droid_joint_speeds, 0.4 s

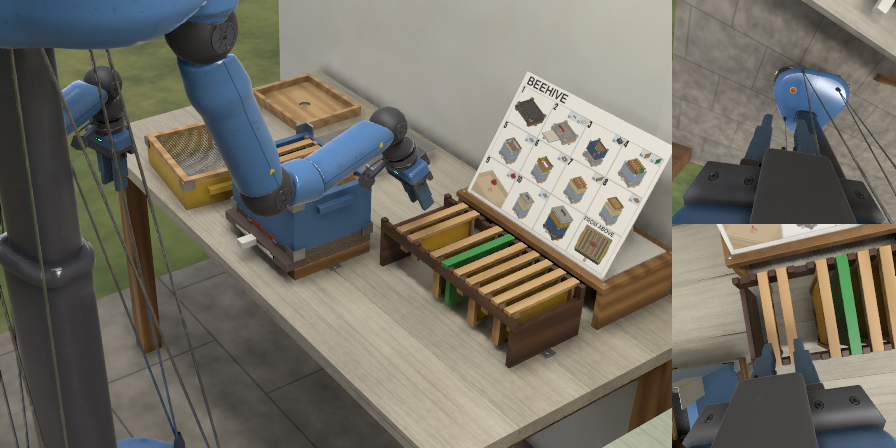R joints 5 14 84 -4 -73 11, 616 -277 207, 42 -11 -90, -26 -96 -1, 27. L joints 4 -36 139 0 -102 -4, 216 227 237, 0 1 -100, 0 -100 -1, 32. Torso joints 818. Base. Camera -972 -1356 1381, 65 53 -54, 64 -77 1

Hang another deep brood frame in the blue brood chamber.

[0.42, 0.18, -0.49, 0.18, 0.36, -0.42, 0.71, 0.01, 0.00, 0.00, 0.00, 0.00, -0.01, 0.66, 0.000, 0.000, 0.000, 0.000]
